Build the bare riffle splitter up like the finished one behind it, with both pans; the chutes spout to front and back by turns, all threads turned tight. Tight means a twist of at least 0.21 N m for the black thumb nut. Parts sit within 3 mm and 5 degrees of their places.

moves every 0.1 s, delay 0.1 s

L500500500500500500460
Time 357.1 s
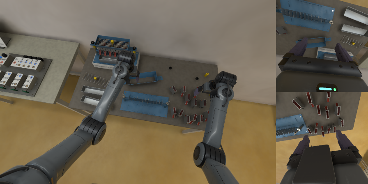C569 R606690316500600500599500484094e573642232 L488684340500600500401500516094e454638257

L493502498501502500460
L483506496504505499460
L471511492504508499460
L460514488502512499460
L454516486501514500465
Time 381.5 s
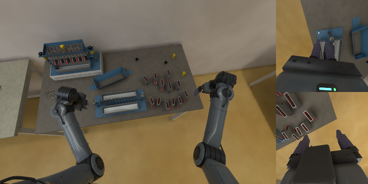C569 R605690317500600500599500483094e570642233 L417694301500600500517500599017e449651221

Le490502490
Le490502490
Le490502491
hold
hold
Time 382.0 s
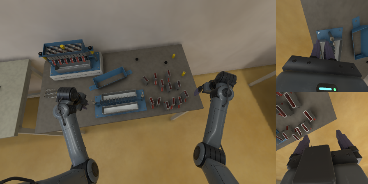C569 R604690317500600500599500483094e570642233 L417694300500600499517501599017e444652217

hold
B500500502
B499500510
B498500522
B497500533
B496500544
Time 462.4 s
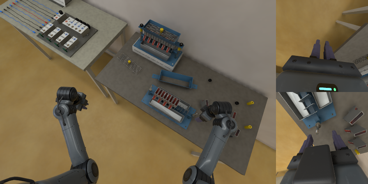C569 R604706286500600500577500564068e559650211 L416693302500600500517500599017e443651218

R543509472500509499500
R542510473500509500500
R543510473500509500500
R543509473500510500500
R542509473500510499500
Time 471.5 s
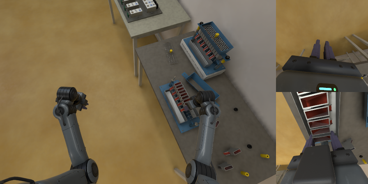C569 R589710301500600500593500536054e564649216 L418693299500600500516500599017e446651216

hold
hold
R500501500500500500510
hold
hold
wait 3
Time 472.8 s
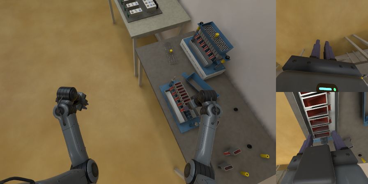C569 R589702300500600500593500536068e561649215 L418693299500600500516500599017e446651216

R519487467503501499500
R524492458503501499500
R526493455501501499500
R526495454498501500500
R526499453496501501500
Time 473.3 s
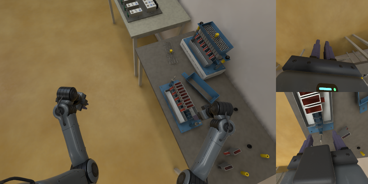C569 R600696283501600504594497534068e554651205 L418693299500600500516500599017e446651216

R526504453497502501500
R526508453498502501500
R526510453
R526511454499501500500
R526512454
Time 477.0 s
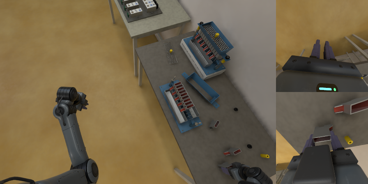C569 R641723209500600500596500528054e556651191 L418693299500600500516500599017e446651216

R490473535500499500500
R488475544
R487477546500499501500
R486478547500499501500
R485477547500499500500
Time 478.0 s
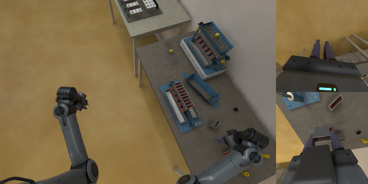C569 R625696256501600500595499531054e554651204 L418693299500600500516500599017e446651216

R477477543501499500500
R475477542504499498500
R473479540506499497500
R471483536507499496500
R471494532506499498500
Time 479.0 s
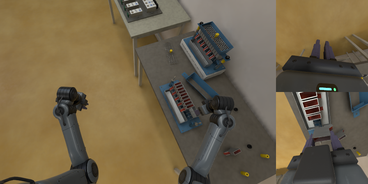C569 R594693294502600505594496535054e558650211 L418693299500600500516500599017e446651216

R492516504496500502500
R497507501
hold
hold
hold
R500500501
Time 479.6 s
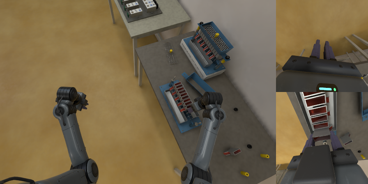C569 R591699296500600500594500535054e559650212 L418693299500600500516500599017e446651216

R500503501
R500506500
R500511499
R500515500
R500516500
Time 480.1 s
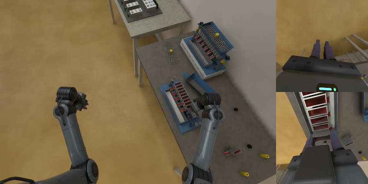C569 R591704296500600500594500535054e561650212 L418693299500600500516500599017e446651216

R501515500
R500513500
R500509500
R500504500
hold
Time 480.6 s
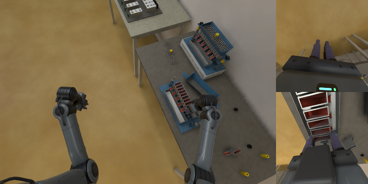C569 R591710296500600500594500535054e563650211 L418693299500600500516500599017e446651216

R500501500
hold
R500500500
hold
hold
hold
R500500500500500500510
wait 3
R500499500
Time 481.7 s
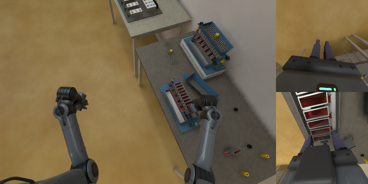C569 R591710296500600500594500535064e563650211 L418693299500600500516500599017e446651216

R500491500
R500480500500500500504
R504474496
R511474491501500499500
R522480481
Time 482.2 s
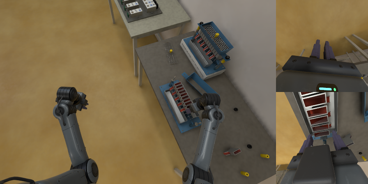C569 R592702296500600501594500535068e560650212 L418693299500600500516500599017e446651216

R531487470
R537493465499499501500
R539497463
R539501463
R539505463499500500500
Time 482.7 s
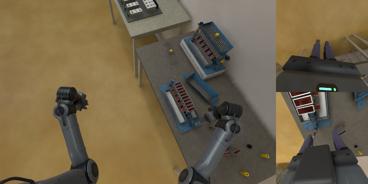C569 R611695278500600501593500536068e556651208 L418693299500600500516500599017e446651216

R539508463499499500500
R540511464
R539513464
R539512464
R539512464500499499500
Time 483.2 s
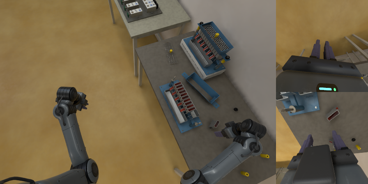C569 R632701257499600500593501537068e562651206 L418693299500600500516500599017e446651216

R539512464
R538512464
R538512465
R535516468
R530520472499499500500
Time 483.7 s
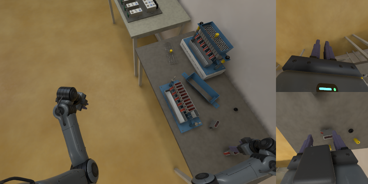C569 R654708238500600501593500538068e574649202 L418693299500600500516500599017e446651216

R519522481
R509522491
R502515497
hold
R500501500
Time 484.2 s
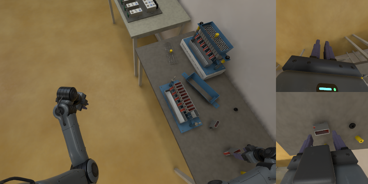C569 R661718231499600500592501539068e581648198 L418693299500600500516500599017e446651216

hold
hold
R500508501
R500518501
R500522500
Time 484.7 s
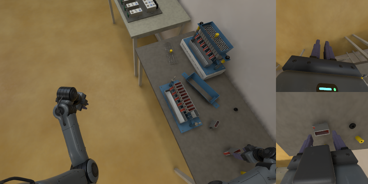C569 R661721231500600500592501539068e582648197 L418693299500600500516500599017e446651216

R500521500
R500514500
R500505500
hold
R500500500500500500481
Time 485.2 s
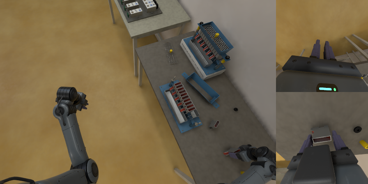C569 R661728231500600500592501539068e584647196 L418693299500600500516500599017e446651216

hold
hold
hold
hold
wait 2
R498493500
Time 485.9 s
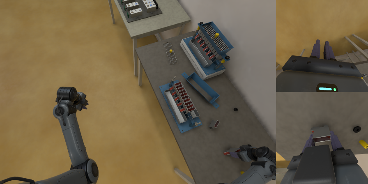C569 R661728231500600500592500539054e584647196 L418693299500600500516500599017e446651216

R497482502500500500500
R493473510
R485471519
R477472527
R473474531500501500500
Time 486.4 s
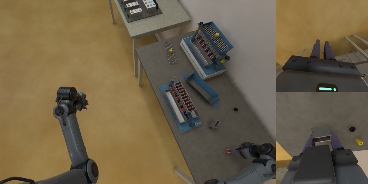C569 R655715238500600500592500539054e576649200 L418693299500600500516500599017e446651216

R471474533
R471474534
R470475533
R470475532
R469475532500501501500
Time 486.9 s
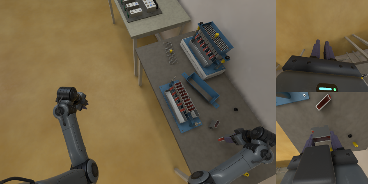C569 R638700256501600500593499538054e565650207 L418693299500600500516500599017e446651216

R469475532
R468475531
R468474530
R468475529503501498500
R468477528506501496500
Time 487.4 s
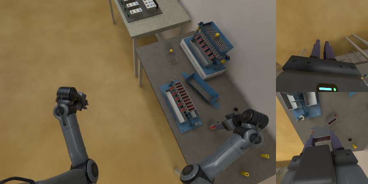C569 R620686274502600502593498536054e558650212 L418693299500600500516500599017e446651216

R466485526506500497500
R465494526506500498500
R468506523
R471517517500501501500
R473526515497501503500
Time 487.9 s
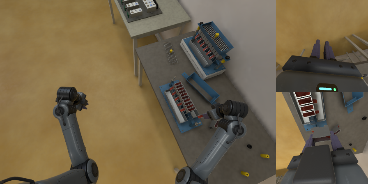C569 R602685286505599508593492535054e554651208 L418693299500600500516500599017e446651216

R473532514496500504500
R479530511495500503500
R488523505495500502500
R495512502497500502500
R498504500
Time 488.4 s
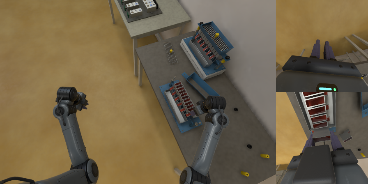C569 R593699291501600500594499535054e558651209 L418693299500600500516500599017e446651216

hold
hold
R501501501
R500502501500499500500
R500504501
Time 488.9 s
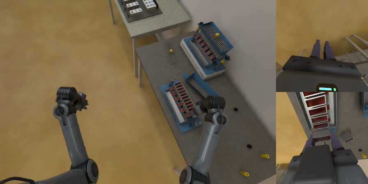C569 R593700291500600500594500535054e558650209 L418693299500600500516500599017e446651216

R500507500
R501511500
R500515500
R500516500
R500516500
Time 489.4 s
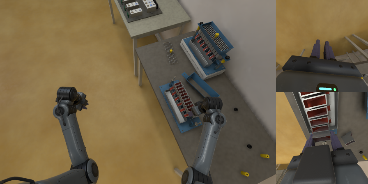C569 R593706291500600500593500536054e560651208 L418693299500600500516500599017e446651216

R500513500
R500509500
hold
R500501500
hold
hold
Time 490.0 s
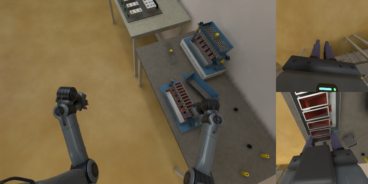C569 R593710291500600500593500536054e561651208 L418693299500600500516500599017e446651216

R500501500500500500510
hold
hold
hold
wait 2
R500494500
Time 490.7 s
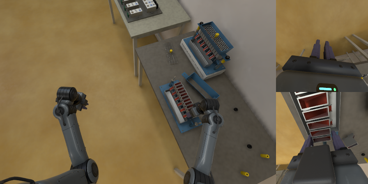C569 R593711291500600500593500536064e562651208 L418693299500600500516500599017e446651216

R500484500
R502476499500499500504
R507473498500498500500
R518475494500495500500
R530480490500490500500
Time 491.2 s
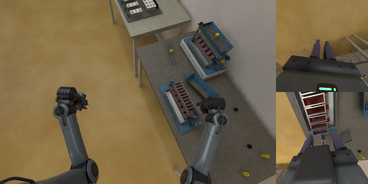C569 R597699290500600500592500540068e558650210 L418693299500600500516500599017e446651216

R538488487500488500500
R540498486500488500500
R540509486499488499500
R540518485499487499500
R541523485500487500500
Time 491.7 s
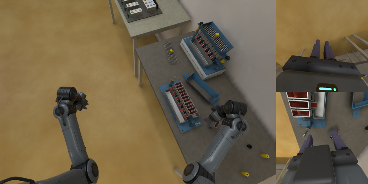C569 R616699283500600500581500558068e562650213 L418693299500600500516500599017e446651216

R541524486500487500500
R539524487500488499500
R534525488501489499500
R525525490501492500500
R513523494
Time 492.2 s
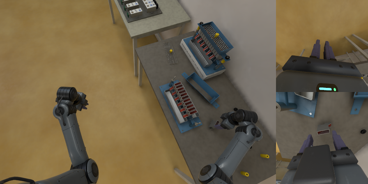C569 R638714275500600500565500576068e580647211 L418693299500600500516500599017e446651216

R504516498500499500500
R500507500
hold
hold
hold
hold
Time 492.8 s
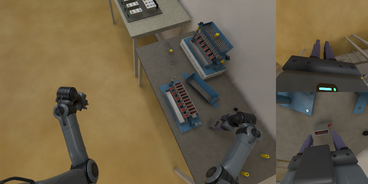C569 R639718275500600500564500576068e583646210 L418693299500600500516500599017e446651216

hold
R499500500
hold
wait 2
R500511501
R500521500
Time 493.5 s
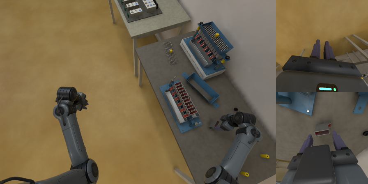C569 R639719275500600500564500576068e582646210 L418693299500600500516500599017e446651216

R501523499
R501520500
R500512501
hold
hold
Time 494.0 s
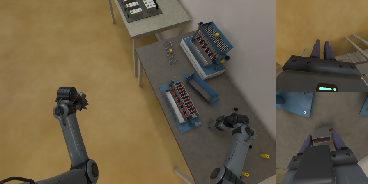C569 R639728275500600500564500576068e587645210 L418693299500600500516500599017e446651216

R500500499500500500481
hold
R500500500
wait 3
R499500500
R499491500
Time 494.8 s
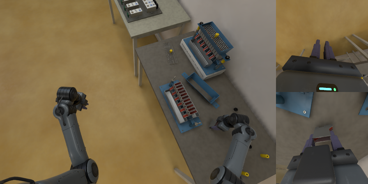C569 R639728275500600500564500576054e587645210 L418693299500600500516500599017e446651216

R497480502500501500500
R490472509500504500500
R481469516500507500500
R473468519500510500500
R469468517499511500500
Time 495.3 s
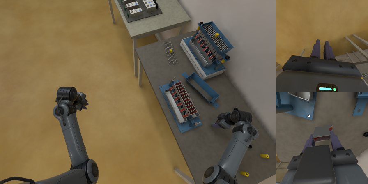C569 R633715280500600501570500571054e577648212 L418693299500600500516500599017e446651216

R466468513499512500500
R465467510500512500500
R464467506500512501500
R464468504500511501500
R467471504502510499500
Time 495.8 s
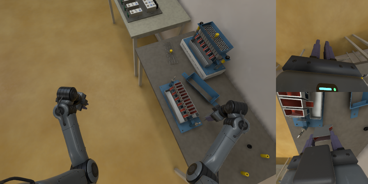C569 R613697285500600500585500553054e560650214 L418693299500600500516500599017e446651216

R470475503505510498500
R471486501506510498500
R472498501506509498500
R479513500502506500500
R488524499497503503500
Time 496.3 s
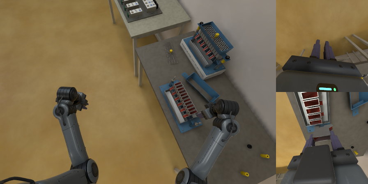C569 R597689286504600509593493537054e553651204 L418693299500600500516500599017e446651216

R494525500494502503500
R497520499494500502500
R500511499497500502500
hold
R500500500500500500500
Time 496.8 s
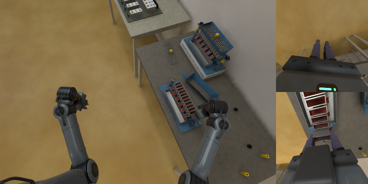C569 R595699286500600501594500535054e555651206 L418693299500600500516500599017e446651216

hold
hold
R500499501
hold
R500499501
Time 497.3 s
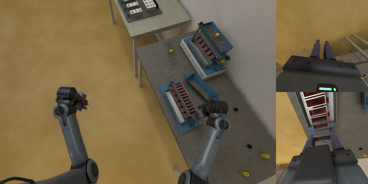C569 R595699286500600501594500535054e556651206 L418693299500600500516500599017e446651216

hold
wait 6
R500499499500499500500
R500500499
R500503499
R500506500
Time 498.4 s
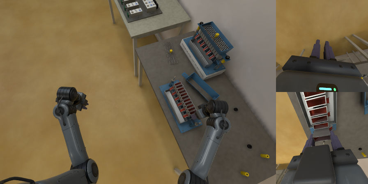C569 R595699286500600501593500536054e555651206 L418693299500600500516500599017e446651216

R500511500
R500515500
R500516500
R500516500
R501513500
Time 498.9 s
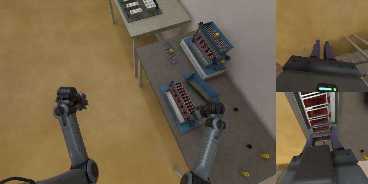C569 R595707286500600501593500536054e559651204 L418693299500600500516500599017e446651216

R500509500
hold
R500501500
hold
hold
R500500500
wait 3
R500500500500500500510
hold
hold
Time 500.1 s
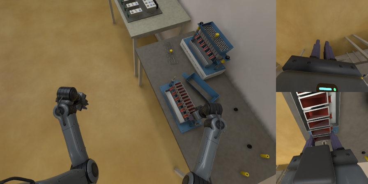C569 R595709286500600501593500536054e559651204 L418693299500600500516500599017e446651216

hold
hold
hold
R500495500
R500485500
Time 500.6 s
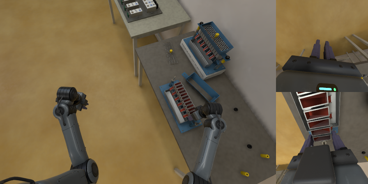C569 R595710286500600501593500536064e559651204 L418693299500600500516500599017e446651216

R502476498500500500474
R507473493501500500500
R515476485
R524483473499500500500
R531491465
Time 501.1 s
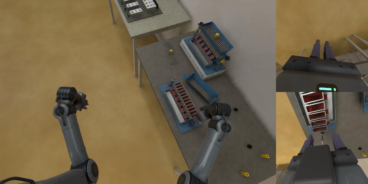C569 R600697281500600502593499536064e553651204 L418693299500600500516500599017e446651216

R534500462
R535506461
R535511461
R536513461
R536514461
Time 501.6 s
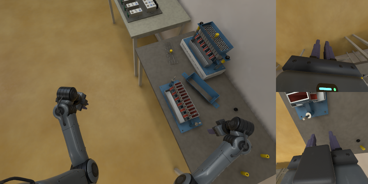C569 R618699260500600501593500536038e552651202 L418693299500600500516500599017e446651216

R536513461
R535514461
R535514462
R535513462
R535513462
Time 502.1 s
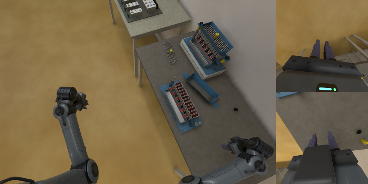C569 R638707238500600501593500536038e559651201 L418693299500600500516500599017e446651216

R535513461499501500500
R536513461
R536513461
R535514461
R535514461
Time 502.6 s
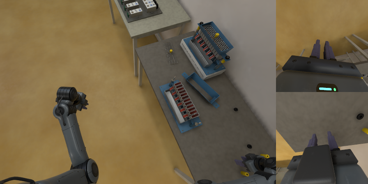C569 R658714217499600500594501535038e575650196 L418693299500600500516500599017e446651216

R534515463
R530518467
R522521475
R512522486
R505519495
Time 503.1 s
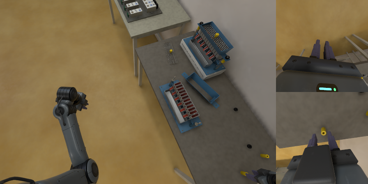C569 R674725199499600500594501535038e591644187 L418693299500600500516500599017e446651216

R501511499
hold
hold
hold
R499508500
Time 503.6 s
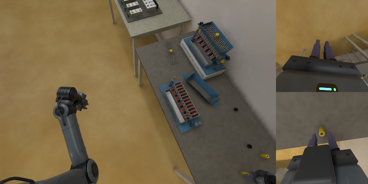C569 R674729199500600500594500535038e592643187 L418693299500600500516500599017e446651216

R499517499
R500519499
R501516500
R500510501
hold
